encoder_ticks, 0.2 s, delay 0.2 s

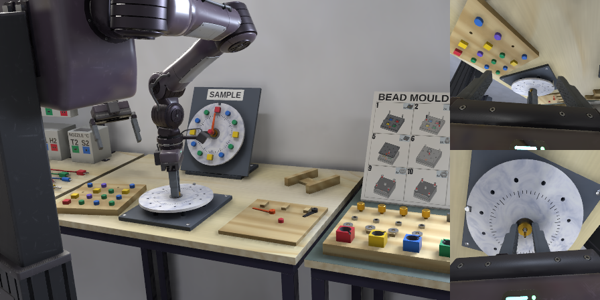R joints 80 -10 -121 81 -60 -6 -132, 346 93 56, 0 -1 -100, -71 -70 0, 23. L joints 93 78 -123 90 -62 34 -3, 369 379 144, -14 -53 -84, 97 -26 0, 110. Torso joints 886. Base. Camera -530 -1083 571, 65 71 -27, 73 -68 -7
2955,1932,674,2972,1363,1980,545,23,3104,2931,650,3069,1347,2430,2011,110,886,0,0,2048

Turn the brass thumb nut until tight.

2886,1970,757,2953,1297,1910,932,0,3104,2931,650,3070,1347,2430,2011,110,886,0,0,2048
